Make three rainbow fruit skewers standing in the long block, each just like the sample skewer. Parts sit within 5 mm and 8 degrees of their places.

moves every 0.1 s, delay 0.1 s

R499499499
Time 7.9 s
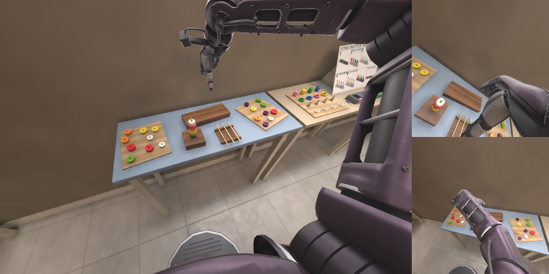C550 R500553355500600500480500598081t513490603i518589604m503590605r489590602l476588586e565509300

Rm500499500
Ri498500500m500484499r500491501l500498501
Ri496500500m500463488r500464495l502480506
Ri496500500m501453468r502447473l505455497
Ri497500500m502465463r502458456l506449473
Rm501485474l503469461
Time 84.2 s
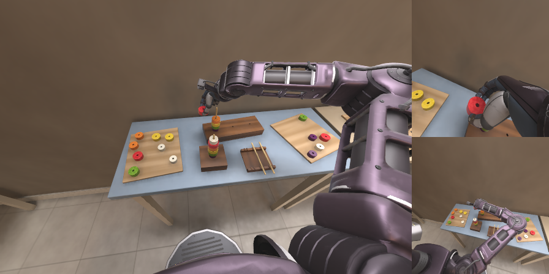C550 R500578352462593498495500600031t513518604i520560605m505561605r492534550l482534545e580536305

R527499518
R516501511t499506499i500497500r500501499
R506501504
hold
R499500499
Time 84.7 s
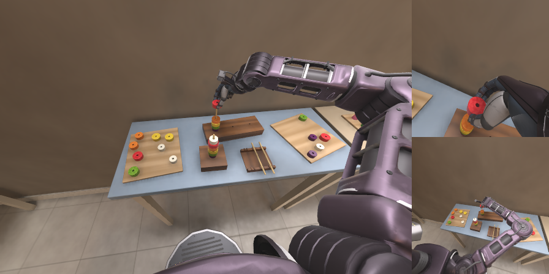C550 R511578359462593498496500600031t512518604i520560605m505561605r492535549l482534545e586539300

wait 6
Rt501506499
hold
hold
R499501499
R499502499
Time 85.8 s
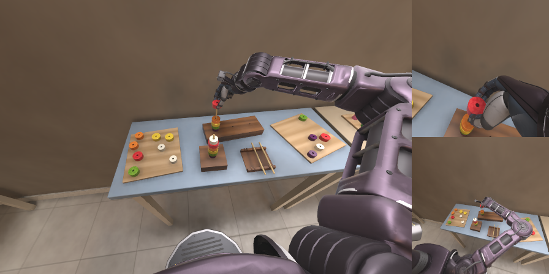C550 R511578359462593498496500600031t512518604i520560605m505561605r492535549l482534545e587539300

R499505499e501498499
R499509499
R499516498
R499523498
R499526499
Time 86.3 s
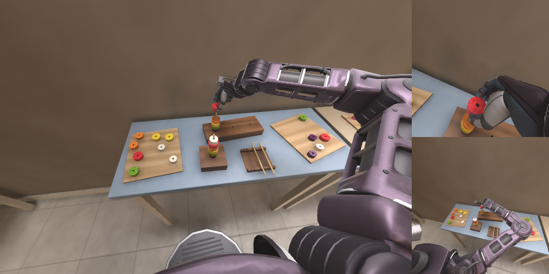C550 R511582359462593498496500600031t512518604i520560605m505561605r492535549l482534545e587540301

R499525499
R499517499
R499508499
R499503499
hold
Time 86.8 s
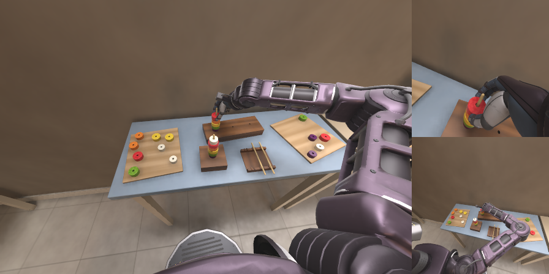C550 R511593358462593498496500600031t512518604i520560605m505561605r492535549l482534545e586545301

hold
Rt501505500m500498500
Rt500502500i500499500m500499500
Rt500499500i500501500m500501500
Rt500497500i500503500m500503500
Rt500497500i500504500m500504500
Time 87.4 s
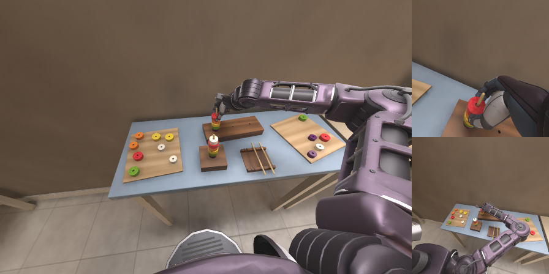C550 R511594359462593498496500600033t513516605i520561605m505562605r492535549l482534545e586545302

hold
Ri500502500r500500502l500500501
Rt500499500r500500503l500499503
R500498499r500500503
R502492499r500500503l501499502
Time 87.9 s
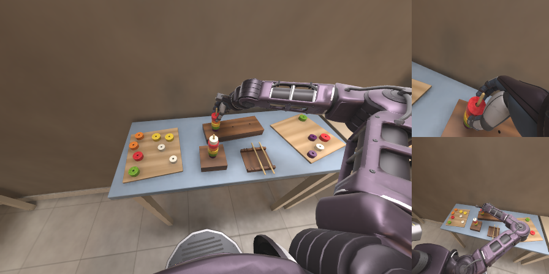C550 R511594359462593498496500600039t513514605i520565605m505565605r492535551l482533547e586545302

R505483499t500501500i500499500m500499500r500499504l501500502
R510470499t500506499i499497499m500497499r500499502
R512460497500499499500t500503500i500497500m500496500r500499502l500500501e510483488
R503461491500497499500t500504500i500498500m500498500r500499500
R489470484500495500500t500499500i500501500m500501500
